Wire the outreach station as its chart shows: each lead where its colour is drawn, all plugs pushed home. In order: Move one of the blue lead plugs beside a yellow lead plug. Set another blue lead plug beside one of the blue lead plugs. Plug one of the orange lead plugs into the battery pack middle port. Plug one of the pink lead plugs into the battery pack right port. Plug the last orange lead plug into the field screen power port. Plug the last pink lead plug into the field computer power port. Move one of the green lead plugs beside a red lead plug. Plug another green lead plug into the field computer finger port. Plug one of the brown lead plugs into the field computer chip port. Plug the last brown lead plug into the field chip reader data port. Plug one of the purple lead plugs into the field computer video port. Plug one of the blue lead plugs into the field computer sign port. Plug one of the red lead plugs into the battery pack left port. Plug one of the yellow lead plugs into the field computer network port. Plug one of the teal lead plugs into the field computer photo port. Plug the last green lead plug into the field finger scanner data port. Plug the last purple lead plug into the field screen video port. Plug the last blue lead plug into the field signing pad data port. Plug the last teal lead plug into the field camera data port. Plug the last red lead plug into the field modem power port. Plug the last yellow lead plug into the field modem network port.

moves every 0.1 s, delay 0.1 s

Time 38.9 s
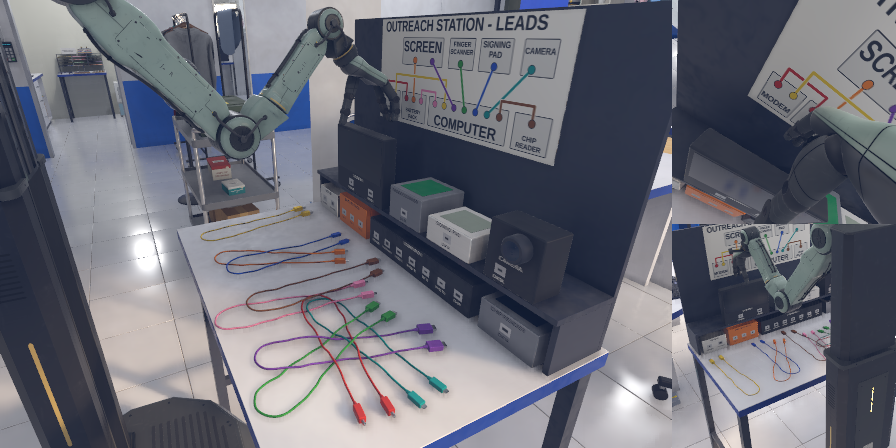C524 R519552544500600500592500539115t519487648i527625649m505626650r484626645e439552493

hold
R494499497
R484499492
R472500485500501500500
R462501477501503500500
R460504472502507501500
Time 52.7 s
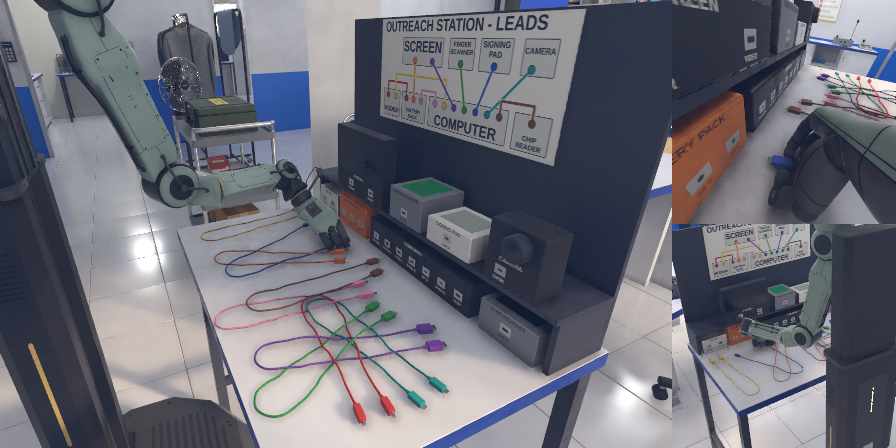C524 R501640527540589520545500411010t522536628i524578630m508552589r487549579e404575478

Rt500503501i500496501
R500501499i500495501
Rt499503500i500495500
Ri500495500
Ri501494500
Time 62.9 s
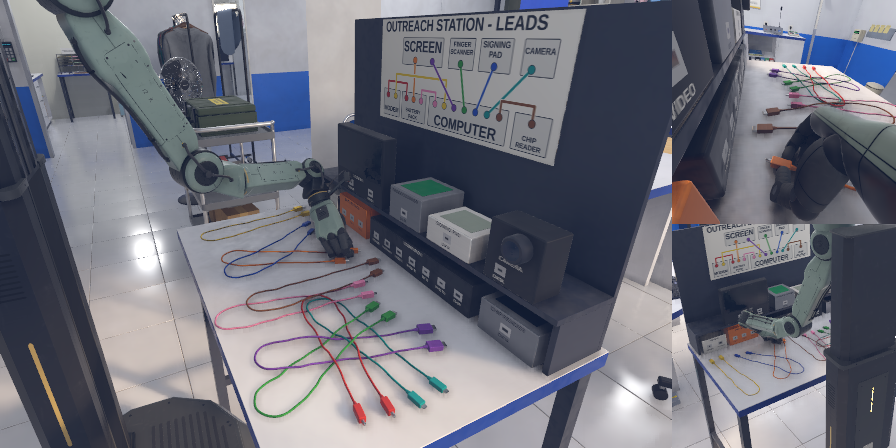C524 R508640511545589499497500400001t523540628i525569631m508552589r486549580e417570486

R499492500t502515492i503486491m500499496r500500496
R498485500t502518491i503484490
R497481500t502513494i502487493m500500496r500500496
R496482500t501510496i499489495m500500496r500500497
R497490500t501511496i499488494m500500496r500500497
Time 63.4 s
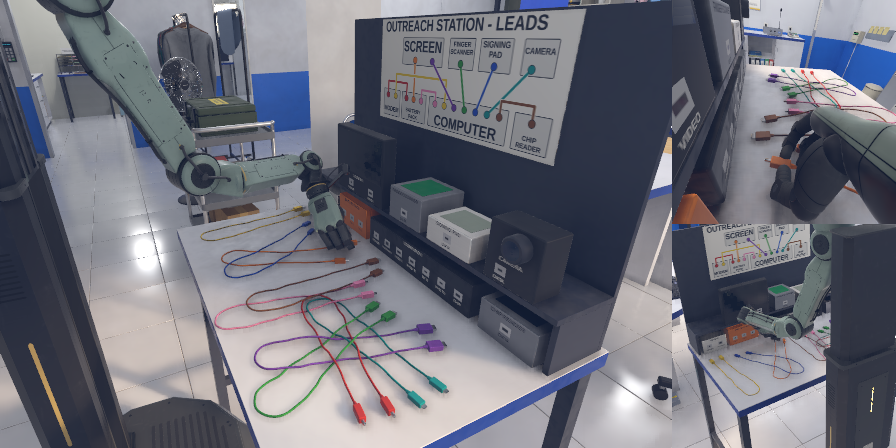C524 R507635511545589499497501400000t523542627i528568630m508552585r486549576e415571485

Rt502514494i501486492m500500496r500501497
Rm500500496r500501497
Rt501509496i500490494m500500496r500501497
Rm500500497r500501497
Rt502509496m500501498r500501497
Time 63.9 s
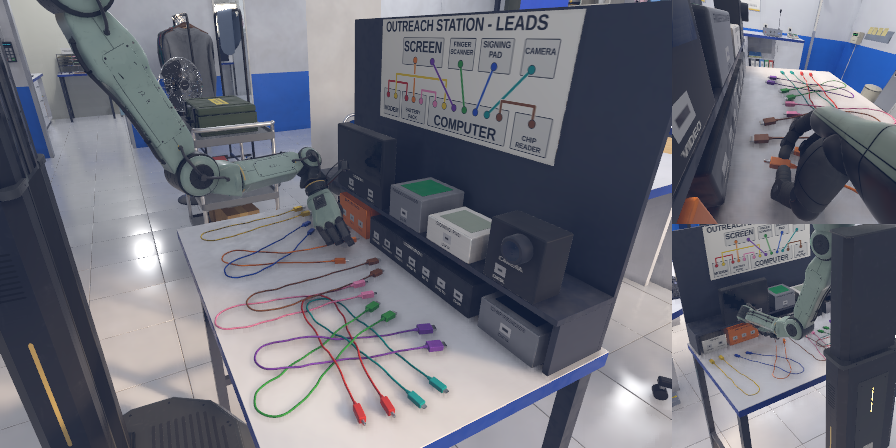C524 R506632511545589499497500400000t522542628i527568631m508552578r486550570e414571485

Rr500501498
Rm500502499r500501499
hold
hold
R497494506500497500500
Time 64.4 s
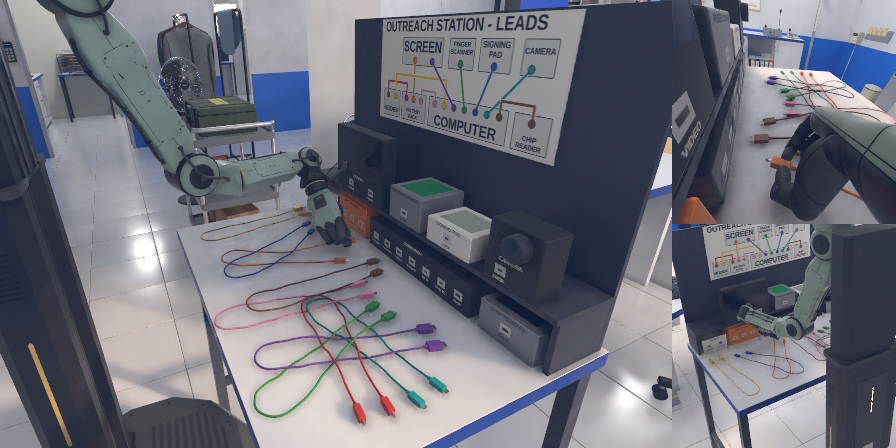C524 R506632511545589499497500400001t523541628i525568631m508554576r486551568e414571485

R493489514499493500500
R487487523499490500500
R483488531499486500500
R482493536499484500500t502511495i502489494
R482499538500484501500t502514493i502487492
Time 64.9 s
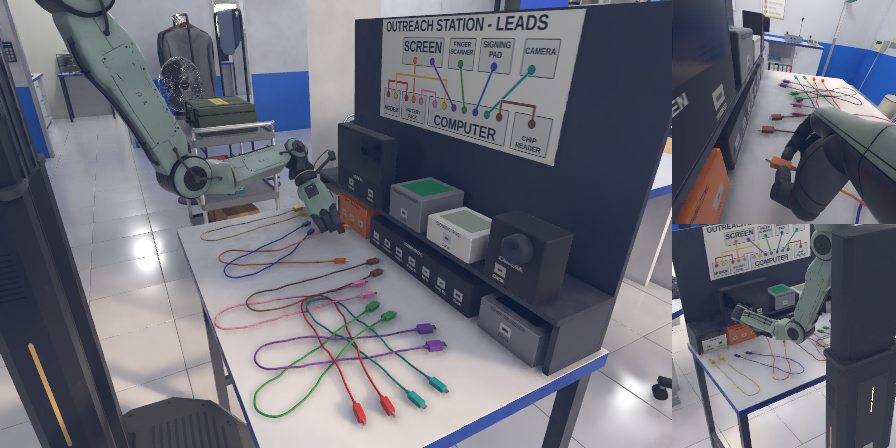C524 R500627523544589506516499401001t523541628i525568631m508554576r486551568e410572485

R484504535500485501500t502516492i503485491
R488507530500487500500t502514493i503487492
R495508523500490500500t502516492i503485491
R503508517500494501500t503518490i503483489
R510508513500497501500t503519489i502481487
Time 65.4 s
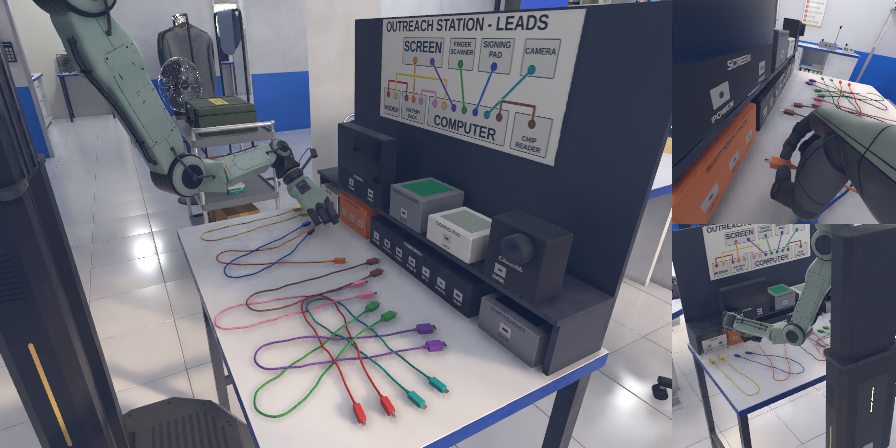C524 R494629540541590515539498408000t523542628i528568631m508554576r486551568e406573487

R514506510t503521487i501479485
R510503505501499500500
hold
Rt504520489i503480487
Rt504516492i502484490m500500498r500501499
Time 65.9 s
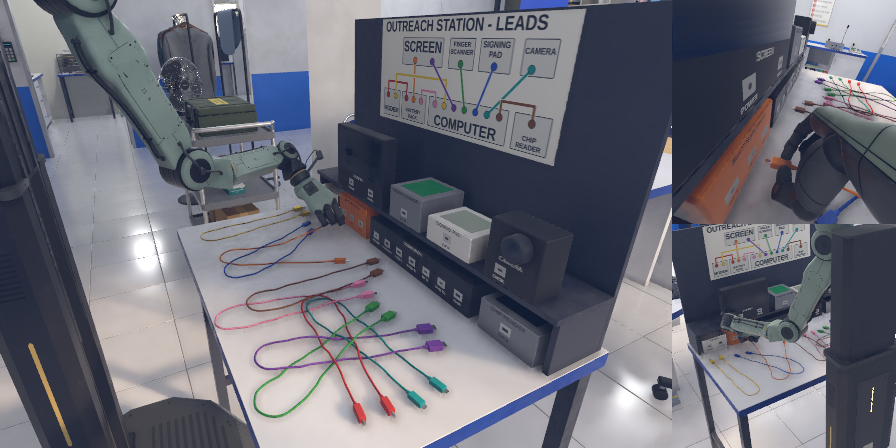C524 R498632544541590516541498409000t522542628i526569631m508554576r486551568e409570492

Rt504512494i502487492m500501497r500501498
R501501501500501500500t503509496i500490494m500501499
R505500503500503499500m500500501
R510500505501505498500r500500501
R511500505501504499500
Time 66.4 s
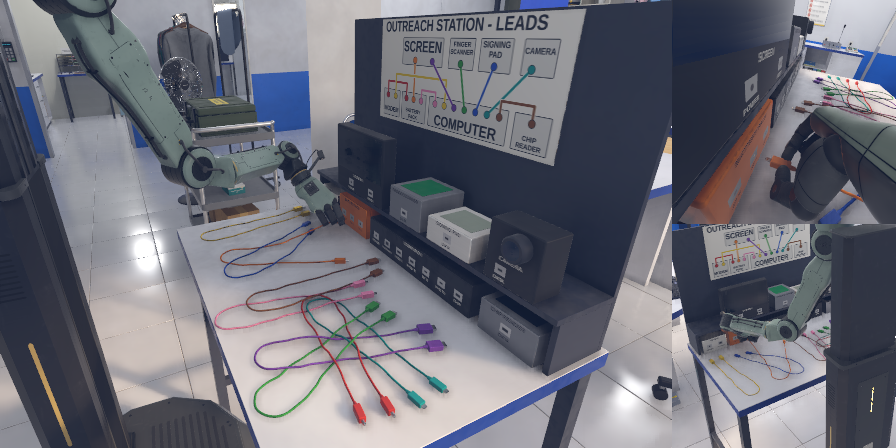C524 R500632545542589516538498407001t523541628i524568631m508555575r486552566e410570493

R509500504
R506499503
R504499502
R503499502
R503499502
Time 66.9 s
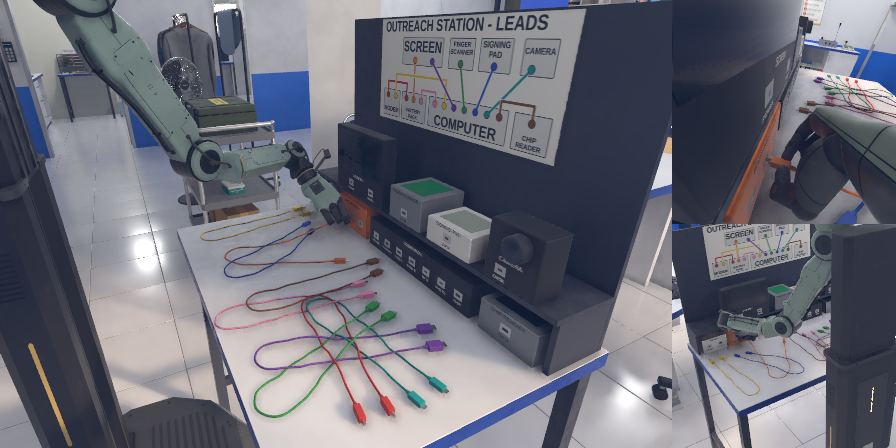C524 R504632546543589515535499407001t523541628i524568631m508554575r486552567e414567497

R504499502t502512494i502488493
R504499502t503515493i503486492
R504499503t503517491i503484490
R505498504t504519490i504482489
R506498504t504521488i503480486
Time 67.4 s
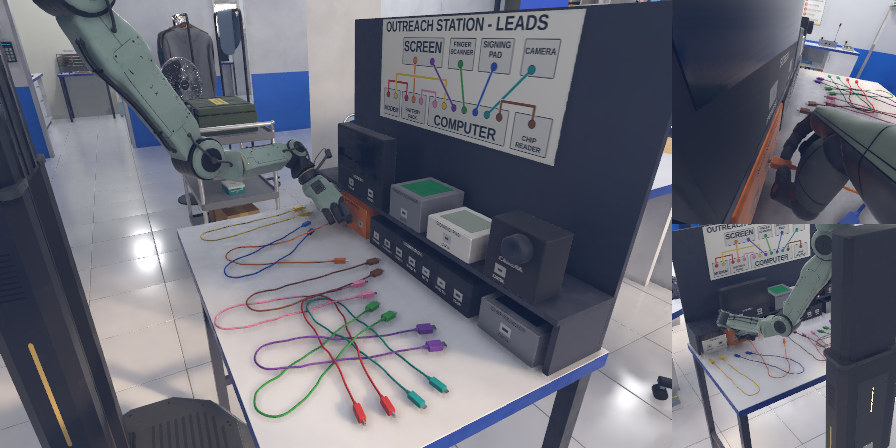C524 R504632547543589515535498406000t523542628i526569631m508554575r486552567e415566498

R506499505i502478485
R506500504
R506500503t506521488i505478485
R506500504
R505500504
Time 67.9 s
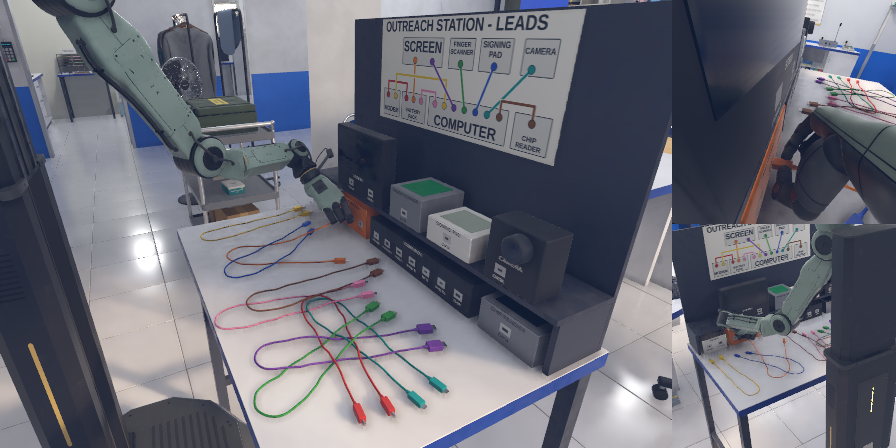C524 R506631547543589515535499406000t521542628i525569631m508554575r486552567e416565499

R505500504
hold
R502499502
R500499501
R499499501
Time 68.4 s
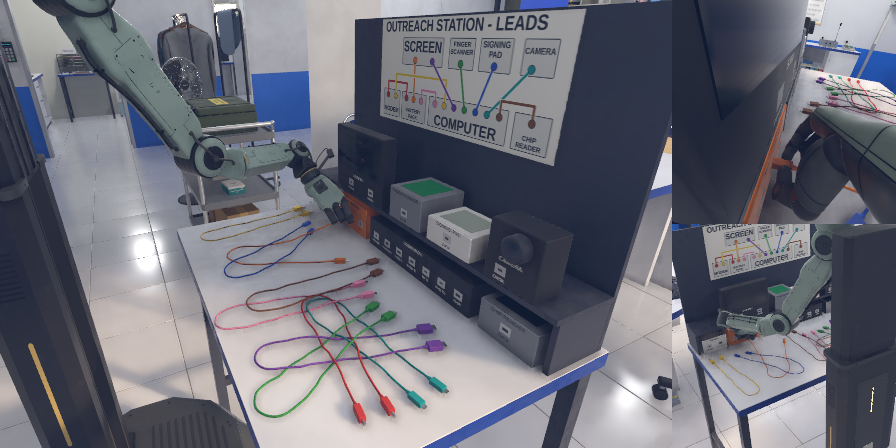C524 R506632547543589515535499406000t521542628i524569631m508554575r486552567e416565499

hold
hold
Rt503511494i502488493
R500500501t499500500i500499500
Rt500499500i500501500
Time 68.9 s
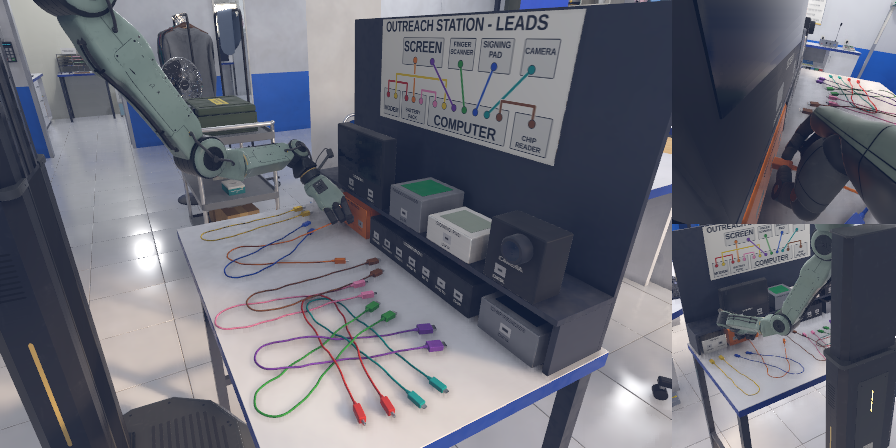C524 R506632547543589515536499407001t522542628i524569631m508554575r486552567e416565499

Rt500499500
R500500501t500499500i500501500
Rt500498500
Rt500496500i500503499
Rt500497500i500503499
Rt500499500i499503499
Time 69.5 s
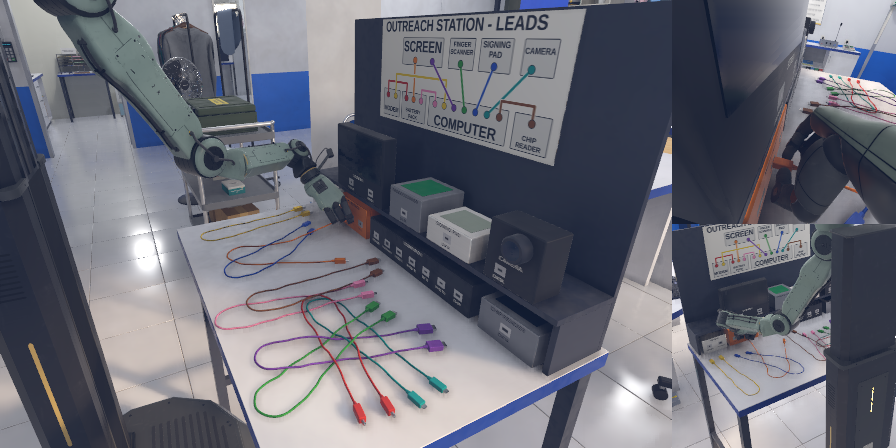C524 R506631548543589515536499407006t521538628i524573631m508554575r486552567e416565499

Ri500502500m500499504r500498504
Rt501500500i500501500m500499507r500498506
R500500500m500500507r500499506
R498495499m500500507r500499507
R494487496i500499500m500500506r500499506
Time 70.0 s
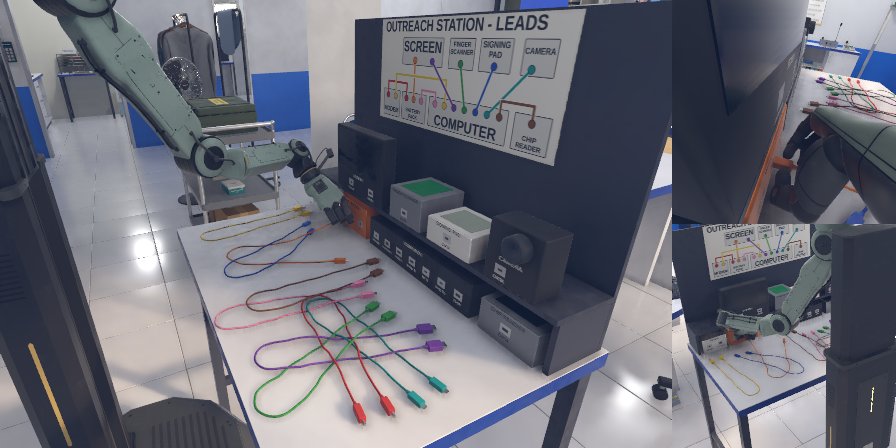C524 R506632548543589515536499407007t522538628i524575631m508553581r486550572e416565499

R489486489m500499506r500498505
R485492479t500500501r500499503
R481498468
R478502459
R480504452
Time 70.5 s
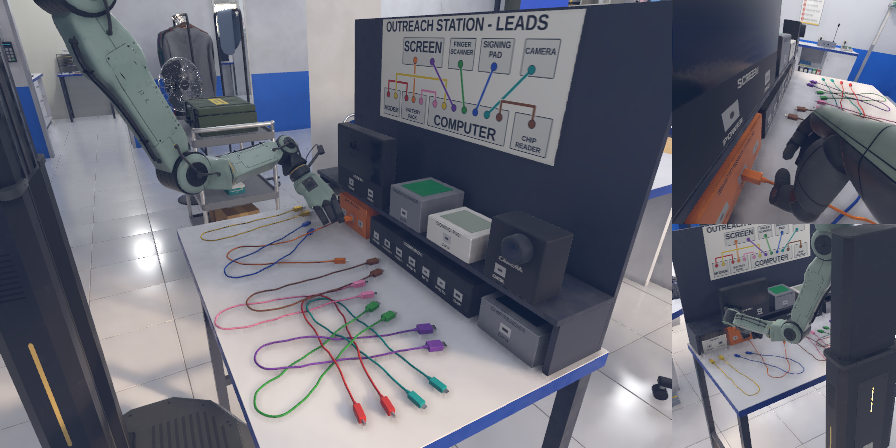C524 R498627537543589515536499407007t522538629i524574631m508553589r486549580e409571489

R487504447500499500500
R498503446
R508502447
R516502449
R521501450500499499500
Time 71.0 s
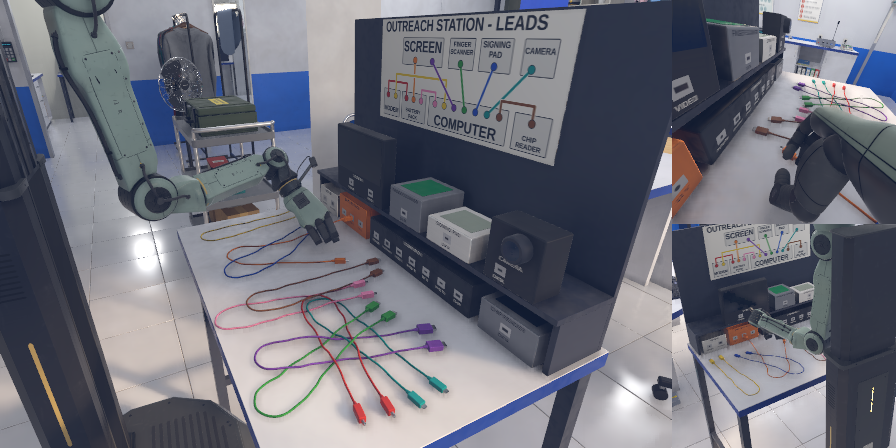C524 R495628508542589516537500407007t522538629i524574631m508553589r486549580e395578467

R521501450
R517502449
R512504448
R506506447499500500500
R501506453
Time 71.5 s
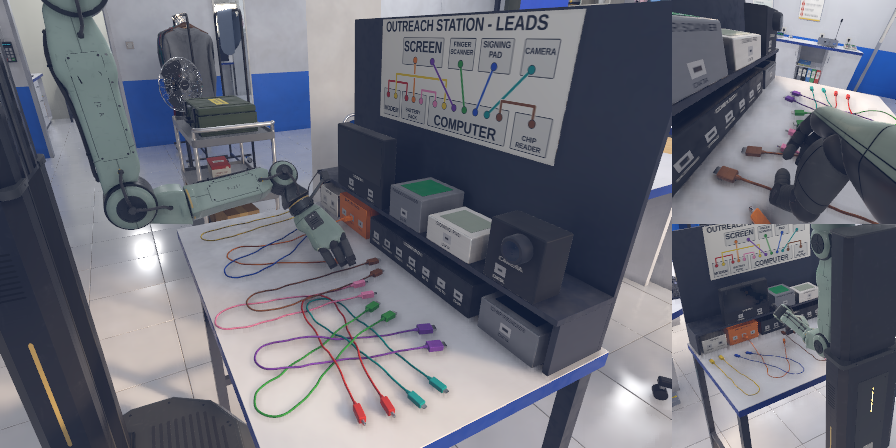C524 R504630479542589518538500408007t522538629i524574631m508553589r486549580e388579459

R498505465500500499500
R498503478
hold
R500501499
hold
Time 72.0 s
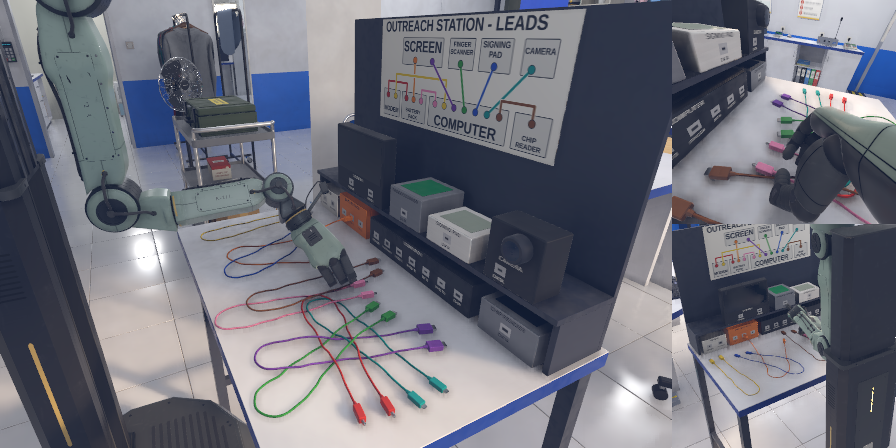C524 R504631466542589518539501408007t522538629i524574631m508553589r486549580e382579457

hold
R505502489t500503500i500496500
R510504479t500505500i500495500
R513506475i501495500
R513508476t500503500i501495500
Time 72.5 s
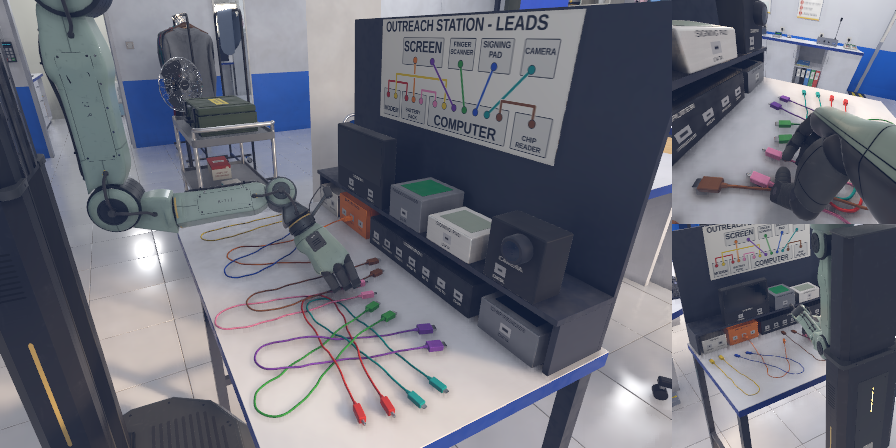C524 R507633460542589518539500408001t522541629i524571631m508553589r486549580e383579457

R508512484499500500500t500503500i501495500
R504514495t500503500i500495500
R509509502t500504500i500495500
R517503506t500504500i500497500
R522501508t500505499
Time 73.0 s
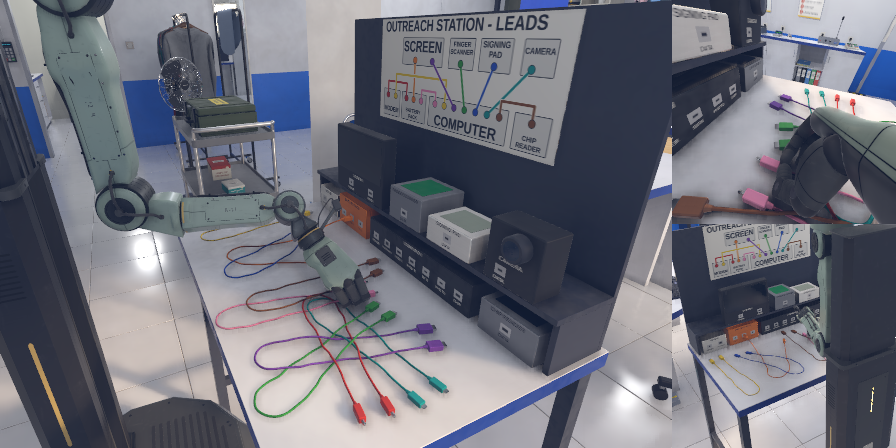C524 R512638455542589518539500408000t522546629i525563631m508553589r486549580e387579458

R523501508t501504498i501496498
R521501508t502512493i502488493m500500497r500500497
R518501507t503520487i504481487m500500496r500500496
R511500504t504522486i504480485
Rt504520487i502483487m500500496r500500497
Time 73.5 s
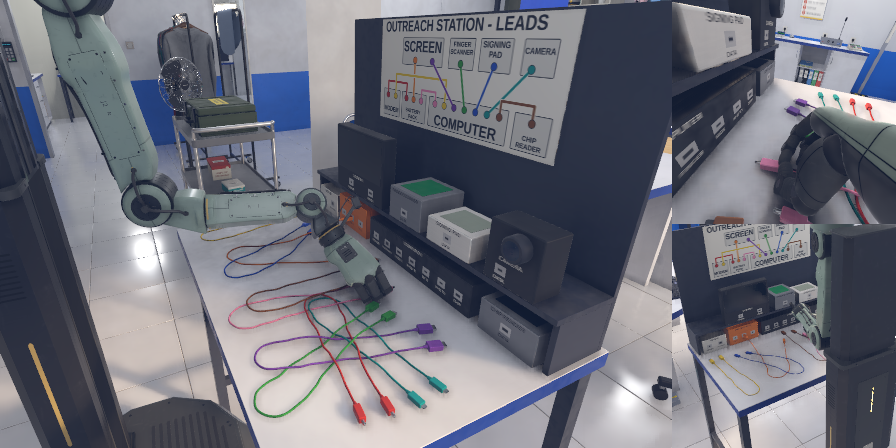C524 R523638459542589517539500408000t521549628i527560629m508553586r486549576e399578460

Ri503483488m500500496r500500497
Ri504482487m500500496r500500497
Rt505520487m500500496r500501497
Rt505520488i504483488m500500496r500501497
R500499501i504483488
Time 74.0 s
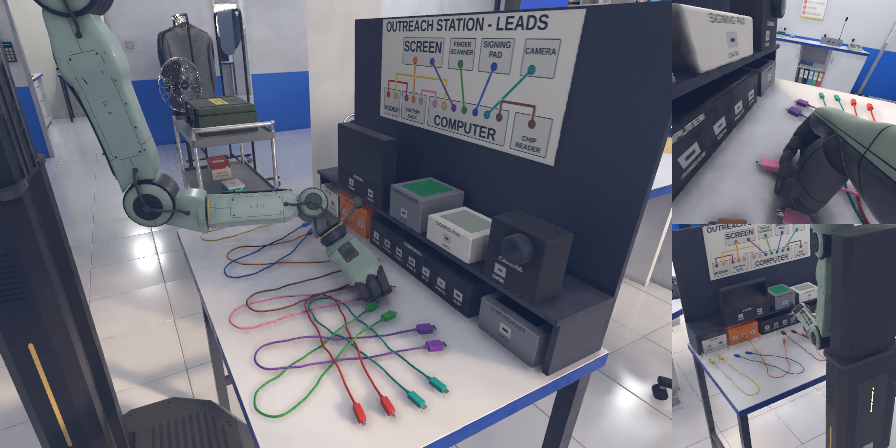C524 R523638459542589517539500408000t521549628i526561630m508553580r486549572e400578460

R499492500t503513492i502490492m500500501r500499501
R496484500t502499498i500504498m500500503r500499506
R488485502t501489501i498514501m499500511r500499507
R479491506t501488501i498514502m500499509r500500507
R469495510i498510502m500500507
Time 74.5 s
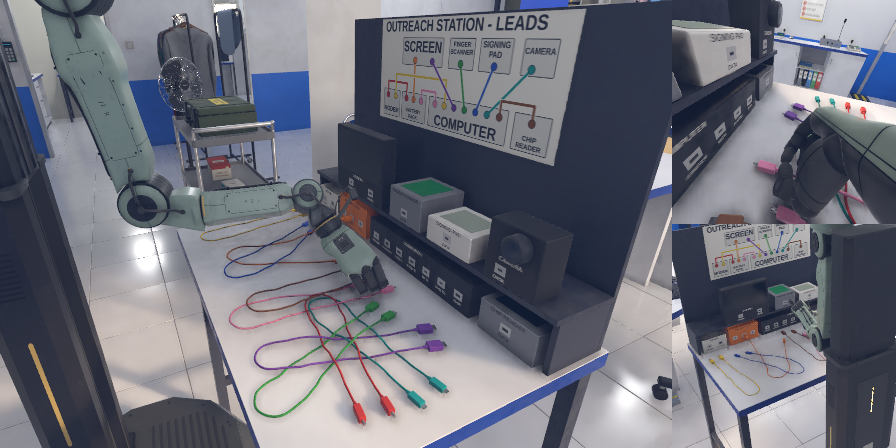C524 R519633460542589517539500408000t522543628i525569629m508552585r487548577e397578460

R463498513
R468500511
R477500508
R488500504
hold
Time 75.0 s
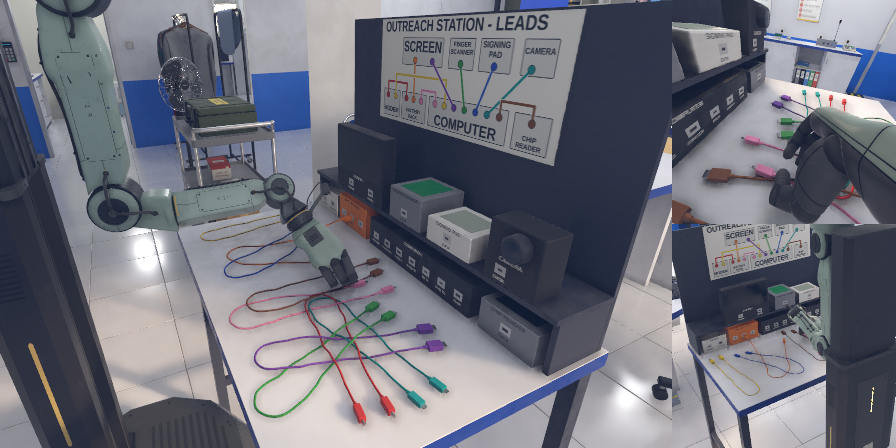C524 R504631465542589517539499408008t522537628i524576631m508552589r487549580e383579457

hold
hold
R508504505
R516510508
R517515507
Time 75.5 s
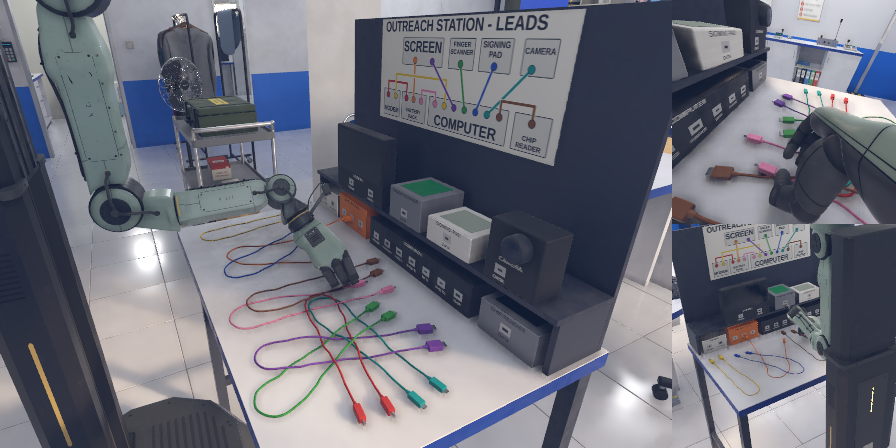C524 R506633467542589517539500408008t522537628i524576631m508552589r487549580e384579457

R512517504
R508511498
R505504491
R504500488
R504500488
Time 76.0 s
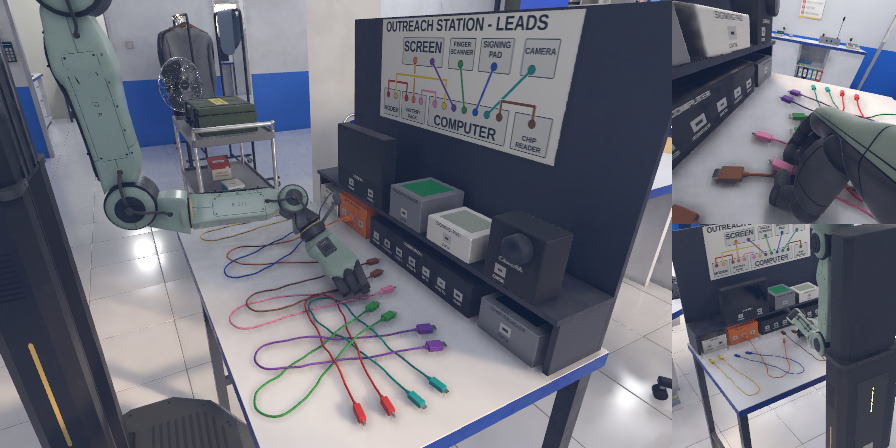C524 R511639467542589517539500408008t522537628i524576631m508552589r487549580e390579459

R503503493
R502506498
R500504500
R499502500500500500500t500500501
R500503500
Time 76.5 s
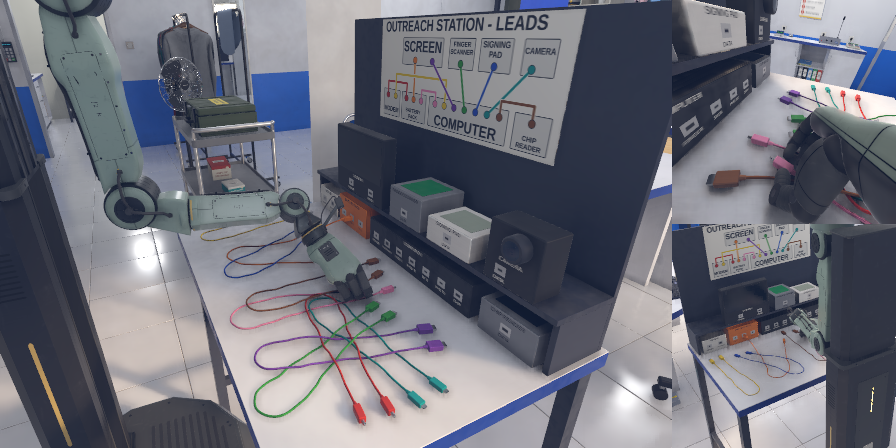C524 R512640463542589518539500408008t523537628i524576631m508552589r487549580e391579459

hold
Rt499501501i500498500
R500502500t500504501i501495500
R500501500
Ri501495500
Ri500495500
Rt499500499i500498499
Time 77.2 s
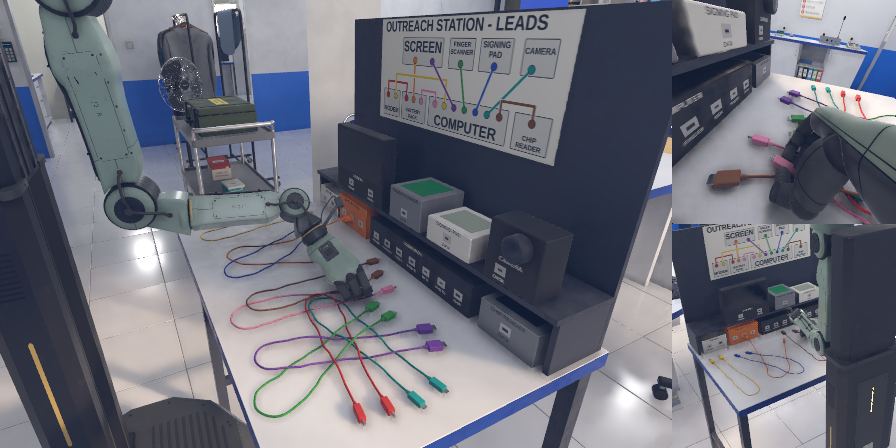C524 R513640463542589518539500408003t523540629i524571631m508552589r487549580e390579459

Rt500503498i501496497m500500497r500500497
R500499500t500507497i501493496m500499496r500500496
R500496500i501493497
R500492500m500500496r500500497
R499490500m500500496r500500497
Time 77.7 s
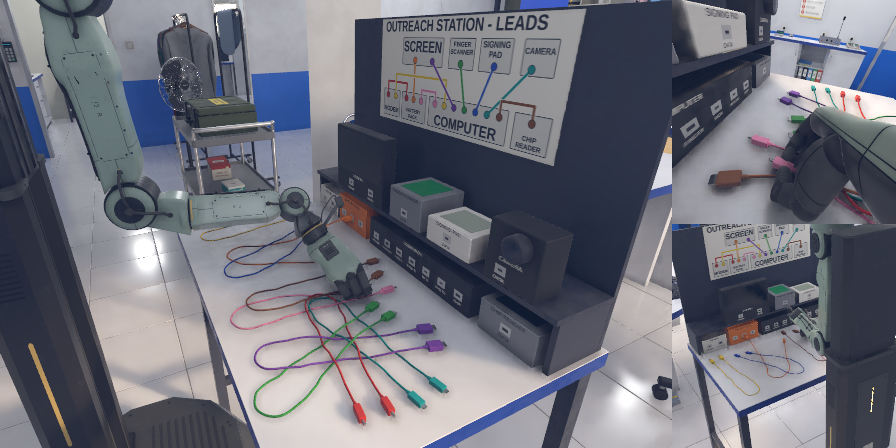C524 R513639463542589518539500408000t522541628i524569630m508552586r487549576e390579459

R500493500m500500496r500500497
Rm500500496r500501497
Rm500500496r500501497
R500500500
R500499500t501508497i501492496m500501498r500501497
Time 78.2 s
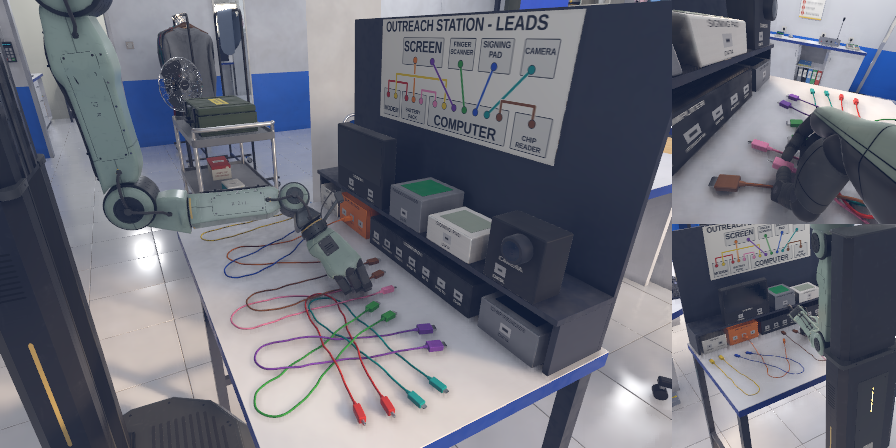C524 R513636463542589518539500408000t522541628i524569630m508552580r487549572e390579459

R499495500t502515493i503485492m500502499r500501498
R499492500t504522488i505479486
R497492499m500501499r500501499
R496493498t504523487i505478485
R497496498m500500499r500501499
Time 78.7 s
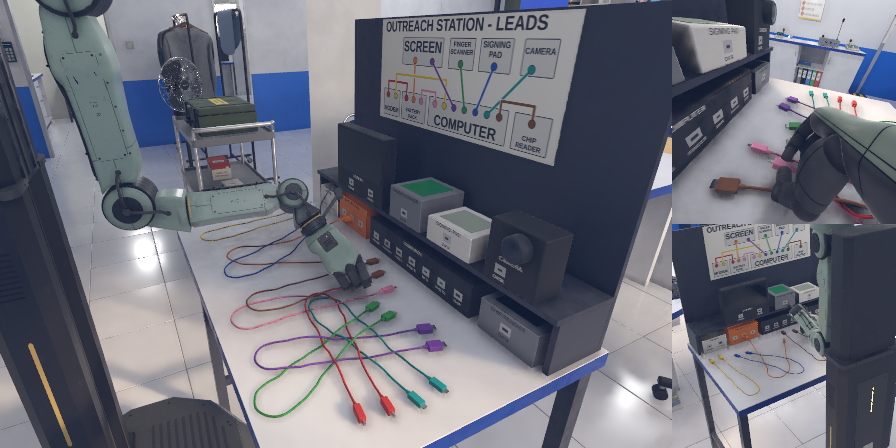C524 R512633463542589518539500408001t522541628i524568631m508554577r486551569e389579459

Rm500500499
hold
hold
R495495507501500500500
R489490516
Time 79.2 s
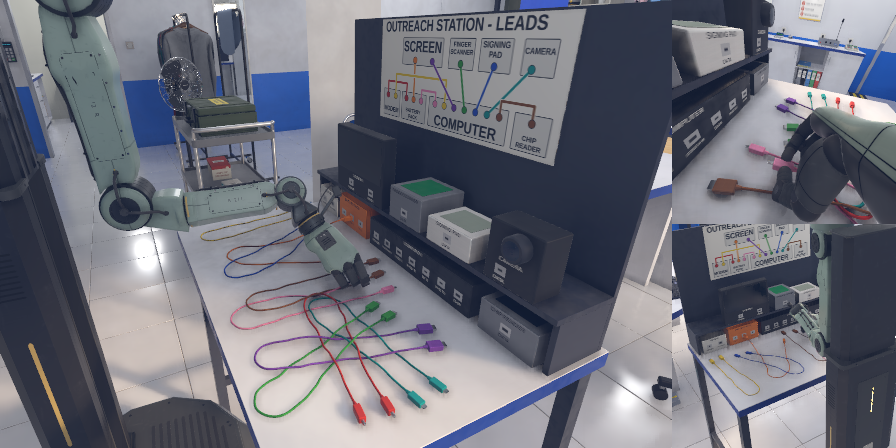C524 R511632463542589518539500408000t521542628i525568631m508554576r486552568e388579458

R484487526501500500500
R481485533502499501500
R480488538502499501500
R481493541502499501500
R482498542503499501500
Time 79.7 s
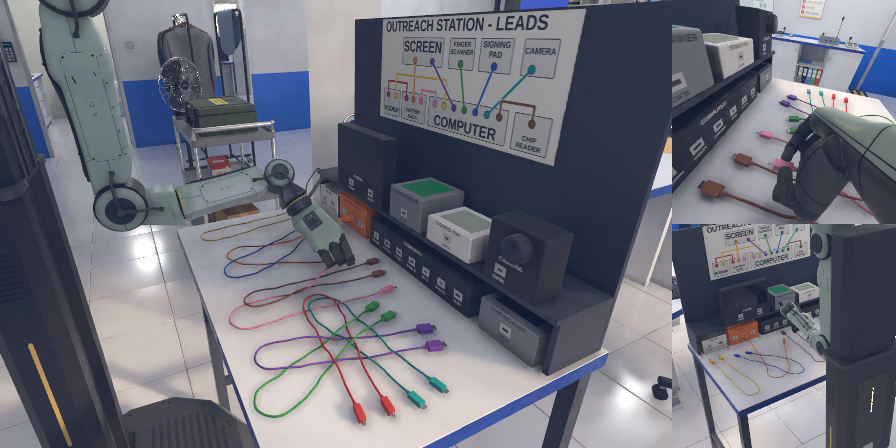C524 R502626478542589520539502408000t520542628i525568631m508554576r486552568e385579457

R483500543503500501500
R483500543503500501500
R484501544503499502500
R487502545
R493503546503499501500
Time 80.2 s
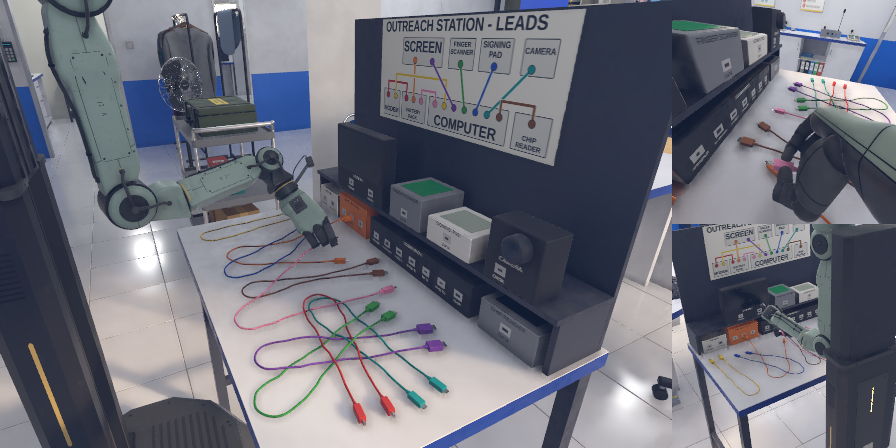C524 R492625502541588524539506408000t520542628i525568631m508554576r486552568e388579460

R504507546503499501500
R515509544503499502500
R523510538
R526510531502499501500
R523508522
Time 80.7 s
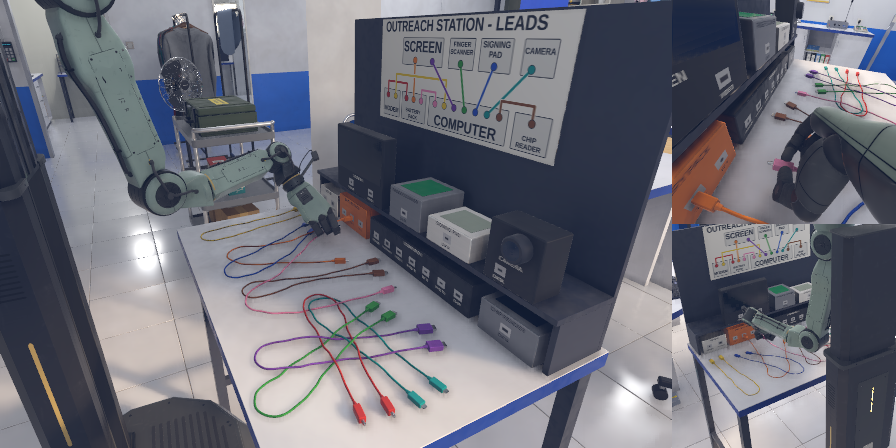C524 R497629526539588527540510409000t520542628i525568631m508554576r486552568e400577474

R519506513
R511503506t506523488
hold
hold
hold
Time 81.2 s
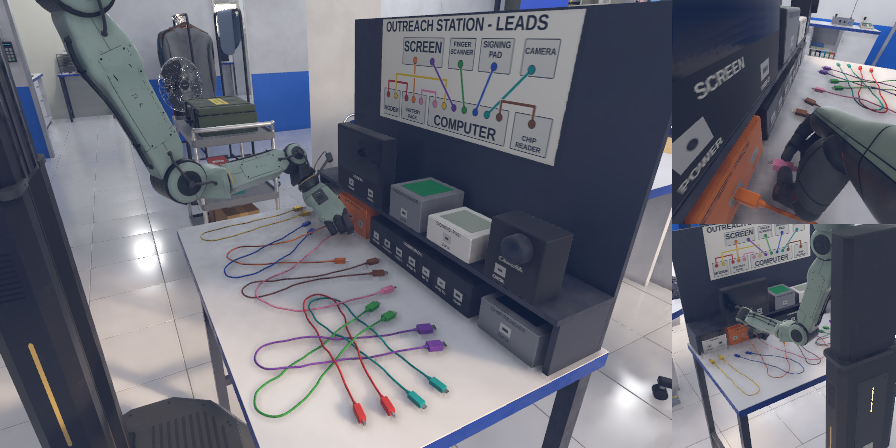C524 R505632533539588529540512409000t520542628i525568631m508554576r486552568e408574481

R506500501
R512500503
R511499504
R508499503
R506500502
